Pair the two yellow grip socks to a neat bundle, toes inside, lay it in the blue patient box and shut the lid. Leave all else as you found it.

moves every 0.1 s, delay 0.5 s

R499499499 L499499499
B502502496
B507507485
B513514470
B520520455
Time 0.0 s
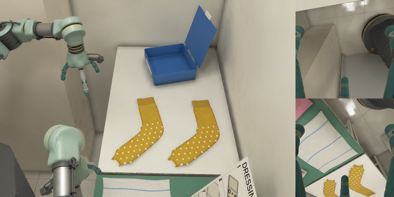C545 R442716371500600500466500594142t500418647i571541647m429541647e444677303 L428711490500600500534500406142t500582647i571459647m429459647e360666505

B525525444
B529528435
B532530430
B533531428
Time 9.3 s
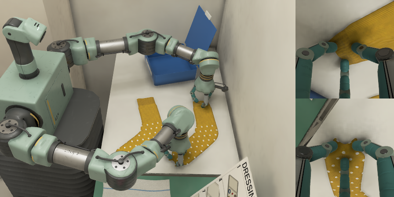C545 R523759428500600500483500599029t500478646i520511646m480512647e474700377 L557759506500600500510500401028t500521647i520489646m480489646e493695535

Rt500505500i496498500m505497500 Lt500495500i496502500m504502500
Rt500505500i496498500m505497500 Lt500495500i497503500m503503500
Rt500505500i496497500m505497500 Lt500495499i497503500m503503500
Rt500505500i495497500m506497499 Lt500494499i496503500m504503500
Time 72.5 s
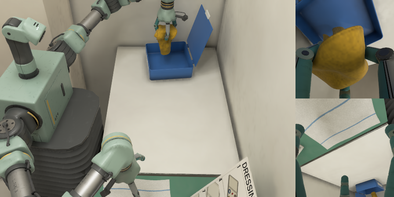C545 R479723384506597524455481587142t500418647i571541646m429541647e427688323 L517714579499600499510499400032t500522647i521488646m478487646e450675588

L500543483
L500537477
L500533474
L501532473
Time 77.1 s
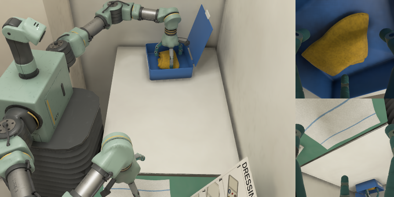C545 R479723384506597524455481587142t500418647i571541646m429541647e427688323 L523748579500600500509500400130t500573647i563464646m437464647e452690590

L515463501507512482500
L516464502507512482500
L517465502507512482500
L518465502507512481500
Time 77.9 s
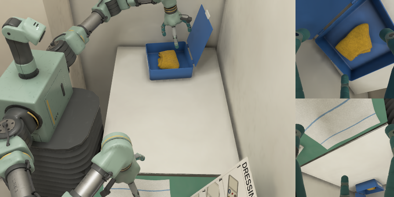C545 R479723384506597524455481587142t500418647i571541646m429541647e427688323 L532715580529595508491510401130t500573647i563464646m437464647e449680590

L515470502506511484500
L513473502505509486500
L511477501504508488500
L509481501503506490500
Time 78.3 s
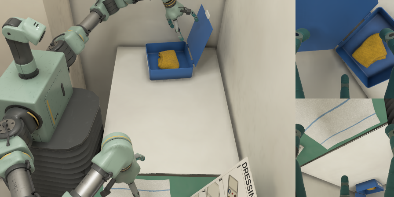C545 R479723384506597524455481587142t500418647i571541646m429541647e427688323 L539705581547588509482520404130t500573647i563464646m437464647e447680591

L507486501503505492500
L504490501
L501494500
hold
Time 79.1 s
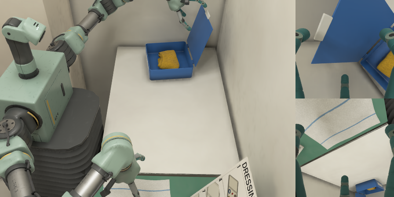C545 R479723384506597524455481587142t500418647i571541646m429541647e427688323 L547691582570571507473535410130t500573647i563464646m437464647e445681593

L511501500t500492500i492504500m507504500
L524505501t500488500i489506500m510505500
L533515502i489506500m510505500
L530522501t500493500i489506500m510505500
L510521500t500496500i489506500m510506500
L485513498t500496500i489506500m510506500
L464502498500499500500t500494500i500500501m510506500
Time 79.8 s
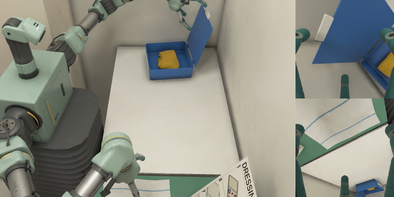C545 R479723384506597524455481587142t500418647i571541646m429541647e427688323 L549691582570571507473535410122t500569647i560466646m440466647e447680592

L452495497500498502500t500492500i503499500m510506500
L449494497500496505500t500491500i504498500m505503500
L448497498501494509500t500491500m504503500
L449503498501492511500t500489500m503502500
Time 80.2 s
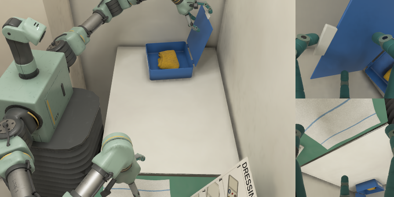C545 R479723384506597524455481587142t500418647i571541646m429541647e427688323 L557698583570571507473535410096t500559647i547473646m453472647e450682590

L449508498501491513500t500498500i493504500m506504499
L450513498501490513500t500490498i480511498m518510495
L452518498502490513500t500480494i468519492m527516489
L454522498503490513500t500473491i465520487m532518484
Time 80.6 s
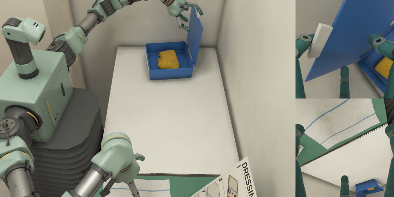C545 R478723384506597524455481587142t500418647i571541646m429541647e427688323 L544698582569572508474535410084t500551647i548472647m462478647e442684595

L456525498503490513500t500505502i503498502m487492504
L458529497503489514500
L460532496503488514500m474485509
L462534495504488514500
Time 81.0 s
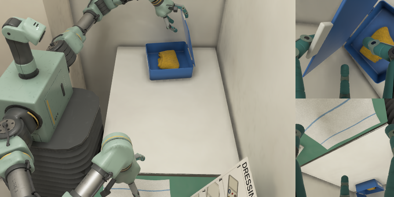C545 R479723384506597524455481587142t500418647i571541646m429541647e427688323 L525701582556582516479532408059t500540646i537479646m474485644e435686598

L464536495505487514500m496498500
L467538495506487513500
L471541495506487513500
L476543494506488512500
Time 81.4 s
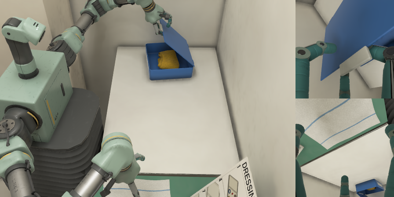C545 R479723384506597524455481587142t500418647i571541646m429541647e427688324 L512709581542587524485533407045t500534646i526485645m477486644e432688599

L481544493506489511500
L486542493505491509500
L491537493504494506500
L495530493
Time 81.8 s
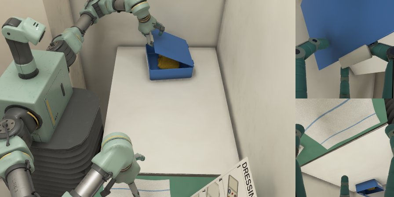C545 R479723384506597524455481587142t500418647i571541646m429541647e427688324 L498724580522591535494537407064t500540647i534480647m465480646e431690599

L497522494t500499499
L497516497t500499500
L498512500i499505501
Li499510501
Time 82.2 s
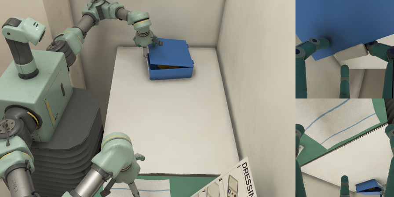C545 R479723384506597524455481587142t500418647i571541646m429541647e427688324 L492737578507591542500542409064t500541647i534480647m465480646e434691598

Li499511501
Li499513502
Li499515502
L498502503t500510500i508511502m492495501
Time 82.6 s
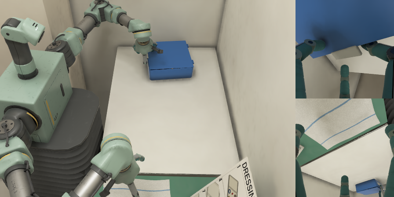C545 R478723383506597524455481587142t500418647i571541646m429541647e427688323 L491744576505589545502545411067t500540647i535472646m465480646e437692598

L498498503t500518500i517506502m485491501
L499496503t500525499i528501500m479488500
Lt500524500i537492498m477487500
L497492501498500502500t500523500i536488494m479488500
L491483499497500501500t500517500i518487497m484491499
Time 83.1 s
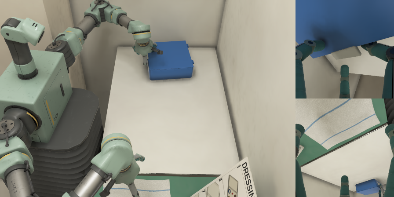C545 R478723383506597524455481587142t500418647i571541646m429541647e428688324 L492745576506589545503545411067t500540647i535472646m465480646e437692598

L488474499494500501500i501492500
L490468500488500501500i492496502
L495467501483500502500t500501500i493499502
L498467502480500502500
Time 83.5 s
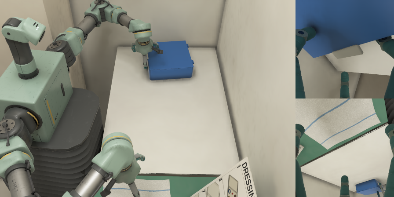C545 R479723384506597524455481587142t500418647i571541646m429541647e428688324 L492744576504590544502544410123t500568647i566470647m441466648e437692598

L499469502481500501500
L499472501483500501500
L499476501486500501500
L499481501489500501500
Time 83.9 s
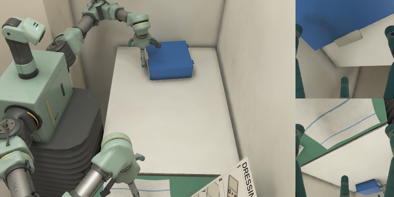C545 R479723384506597524455481587142t500418647i571541646m429541647e427688323 L488735576502594533501533406142t500582647i572459646m429459647e432691599

L499486500493500501500
L499492500496500500500
hold
hold
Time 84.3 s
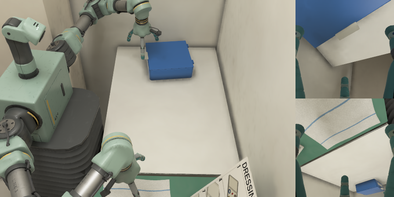C545 R479723384506597524455481587142t500418647i571541646m429541647e427688324 L488726576501599513501513401142t500582647i571459646m429459647e429691600

hold
hold
hold
hold
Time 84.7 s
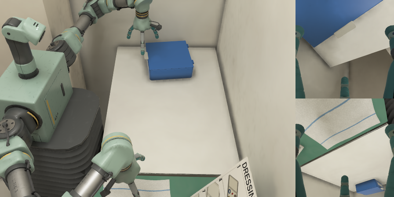C545 R479723384506597524455481587142t500418647i571541646m429541647e427688324 L488723576500600507501507400142t500582647i571459646m429459647e429691600

hold
hold
hold
hold
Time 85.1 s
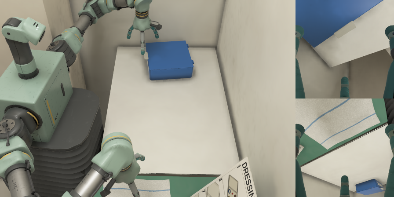C545 R479723384506597524455481587142t500418647i571541646m429541647e427688324 L488723576501600506501506400142t500582647i571459646m429459647e429691600

hold
hold
hold
hold
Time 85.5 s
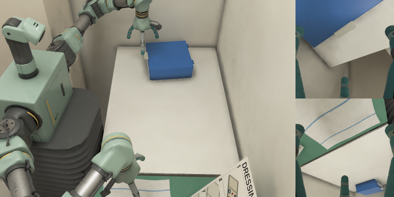C545 R479723384506597524455481587142t500418647i571541646m429541647e427688324 L488723576501600506501506400142t500582647i571459646m429459647e429691600

done
